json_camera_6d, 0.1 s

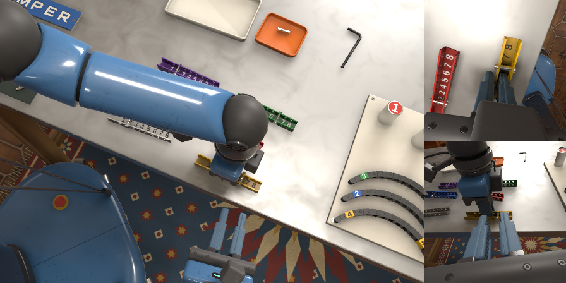R 31 126 684, 23 -69 68, 97 24 -9, 17. L 34 50 810, -3 34 94, -42 85 -32, 10. Camera 792, 3 -34 -94
{"right": {"position": [0.031, 0.126, 0.684], "rotation": [0.103, -0.682, -0.724, 0.967, 0.239, -0.088], "gripper": 0.017}, "left": {"position": [0.034, 0.050, 0.810], "rotation": [0.907, 0.404, -0.120, -0.420, 0.850, -0.318], "gripper": 0.010}}

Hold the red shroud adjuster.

{"right": {"position": [0.031, 0.126, 0.684], "rotation": [0.103, -0.682, -0.724, 0.967, 0.239, -0.088], "gripper": 0.017}, "left": {"position": [0.034, 0.050, 0.810], "rotation": [0.907, 0.404, -0.121, -0.420, 0.849, -0.319], "gripper": 0.010}}
